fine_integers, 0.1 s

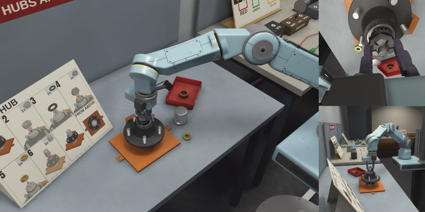R 505 517 1016, 0 0 -100, 97 23 0, 35. Base. Camera -83 948 1755, 56 -46 -69, -64 -77 0
50533,51698,101577,-19509,-24575,33,3477,0,0,0

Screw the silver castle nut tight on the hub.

50535,52483,101377,-24703,-19338,153,0,1,-12,-1
